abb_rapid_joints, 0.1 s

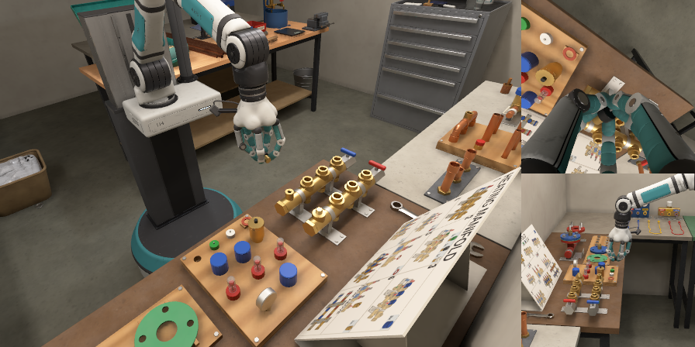R joints -2 25 89 0 62 -72, 649 24 159, 7 0 -100, 27 96 2, 17, tips 0 -9 146, 7 1 146, 7 11 145, -15 22 147, -19 -6 146. Torso joints 585. Base. Camera 1156 -353 585, -64 47 -61, 62 78 -5
MoveAbsJ [-2.2,24.6,88.7,0.1,62.4,-72.4], vmax, fine, tool0;
g_MoveTo 16.7;
Set_thumb [0.0,-9.0,146.1];
Set_index [7.4,0.6,145.8];
Set_middle [7.0,11.3,144.8];
Set_ring [-15.3,22.1,146.5];
Set_little [-19.1,-5.7,145.7];
Set_torso [585.0];
Set_base [0.0,0.0,0.0];

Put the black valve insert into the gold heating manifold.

MoveAbsJ [-2.9,24.0,89.5,0.1,59.8,-63.1], vmax, fine, tool0;
g_MoveTo 1.8;
Set_thumb [0.0,1.2,140.6];
Set_index [-5.7,4.1,136.7];
Set_middle [-1.6,1.9,137.1];
Set_ring [-6.4,5.1,137.4];
Set_little [-8.1,2.3,138.7];
Set_base [-0.2,0.0,0.0];
